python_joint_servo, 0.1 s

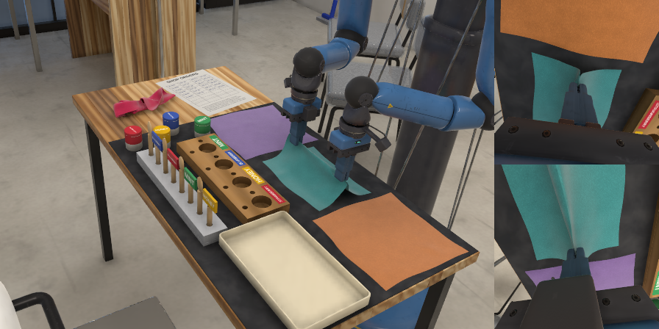R joints -28 -16 119 -1 -101 -62, 317 -94 63, 5 1 -100, 100 0 5, 2. L joints -28 -16 119 -1 -101 -63, 317 95 63, 5 -1 -100, 100 0 5, 2. Torso joints 666. Base. Camera 1116 845 790, -47 -69 -56, -84 53 6
right.servo_j([-0.488, -0.273, 2.079, -0.018, -1.760, -1.084])
right.gripper.move(0.002)
left.servo_j([-0.487, -0.275, 2.082, -0.019, -1.758, -1.092])
left.gripper.move(0.002)
torso.move(0.666)
base.move(0.000, 0.000, 0.000)

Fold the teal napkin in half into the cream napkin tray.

right.servo_j([-0.509, -0.294, 2.143, -0.045, -1.760, -1.069])
right.gripper.move(0.004)
left.servo_j([-0.509, -0.294, 2.144, -0.049, -1.761, -1.078])
left.gripper.move(0.005)
